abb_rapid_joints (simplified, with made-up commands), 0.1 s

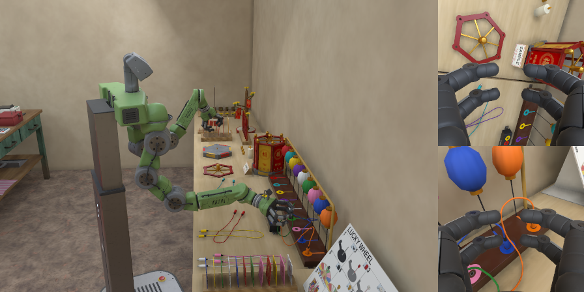R joints 18 -19 50 68 103 52 -31, 565 -516 143, 53 -83 -20, -85 -51 -13, 21, tips 18 -19 131, 18 19 130, -18 19 131, -18 -19 131. L joints 17 5 74 62 126 140 -75, 597 356 298, 49 16 -86, 87 -11 48, 28, tips 18 22 131, 18 -22 131, -18 -22 131, -18 22 131. Torso joints 645. Base. Camera -333 -1738 1019, 39 85 -34, 91 -42 0
T_ROB_R: MoveAbsJ [17.6,-19.5,50.1,67.7,102.5,51.6,-30.5], v10, fine, tool0;
T_ROB_R: g_MoveTo 21.3;
T_ROB_R: Set_thumb [18.1,-18.8,130.5];
T_ROB_R: Set_index [18.4,18.6,130.2];
T_ROB_R: Set_middle [-18.4,18.8,130.5];
T_ROB_R: Set_ring [-18.4,-19.0,130.5];
T_ROB_L: MoveAbsJ [17.0,4.6,73.6,61.9,125.6,140.0,-75.2], v10, fine, tool0;
T_ROB_L: g_MoveTo 28.1;
T_ROB_L: Set_thumb [18.4,22.0,130.6];
T_ROB_L: Set_index [18.4,-22.1,130.9];
T_ROB_L: Set_middle [-18.4,-22.1,130.9];
T_ROB_L: Set_ring [-18.4,22.1,130.9];
Set_torso [644.8];
Set_base [0.0,0.0,0.0];

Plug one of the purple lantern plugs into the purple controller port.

T_ROB_R: MoveAbsJ [10.4,-20.8,57.3,67.0,110.3,62.6,-41.9], v400, fine, tool0;
T_ROB_R: g_MoveTo 21.2;
T_ROB_R: Set_thumb [18.1,-19.0,131.1];
T_ROB_R: Set_index [18.4,19.1,130.4];
T_ROB_R: Set_middle [-18.4,19.1,130.4];
T_ROB_R: Set_ring [-18.4,-18.8,130.4];
T_ROB_L: MoveAbsJ [17.0,4.6,73.6,61.9,125.7,140.0,-75.2], v10, fine, tool0;
T_ROB_L: g_MoveTo 28.5;
T_ROB_L: Set_thumb [18.4,22.1,131.1];
T_ROB_L: Set_index [18.4,-22.0,131.0];
T_ROB_L: Set_middle [-18.4,-22.0,131.0];
T_ROB_L: Set_ring [-18.4,21.9,131.2];
Set_base [0.1,0.1,0.0];
